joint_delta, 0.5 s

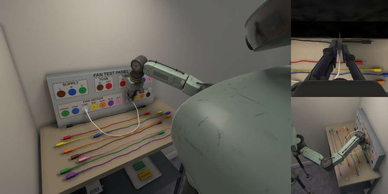R joints 56 101 -79 88 91 -87 32, 837 -103 96, 30 1 -95, 2 -100 0, 12. Torso joints 610. Base. Camera 121 272 529, 74 -49 -46, -52 -85 7

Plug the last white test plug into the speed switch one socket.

R502499500503500501502515 B500500500
